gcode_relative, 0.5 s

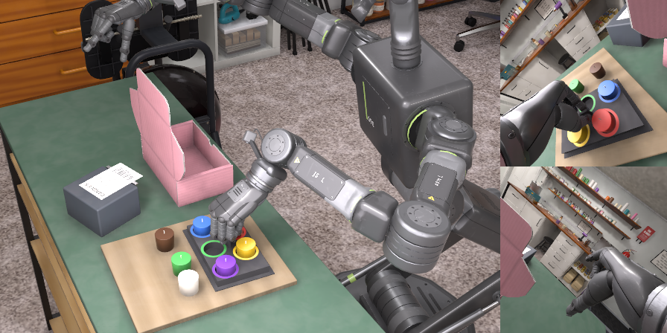R 698 -270 240, 46 30 -84, 70 46 54, 72, tips 15 -12 123, 16 106 124, 6 44 74, -10 40 66, -21 39 60. L 536 233 48, 8 1 -100, -97 -22 -8, 0, tips 15 -35 124, 17 -52 126, 6 -43 74, -10 -40 66, -21 -39 59. Base. Camera 776 1285 988, -22 -79 -58, -96 27 0

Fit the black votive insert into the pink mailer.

T1 G91 G1 X0.3 Y0.3 Z-0.1 A0.0 B0.0 C0.0 S71.9
T2 G91 G1 X-18.2 Y-16.0 Z27.0 A0.0 B0.1 C0.8 S0.0
T2 M100 (thumb) 1.3 -14.5 -5.1
T2 M100 (index) 2.5 13.3 -5.1
T2 M100 (middle) 0.0 -0.1 -3.7
T2 M100 (ring) 0.0 0.0 -3.7
T2 M100 (little) 0.8 -0.6 -3.7
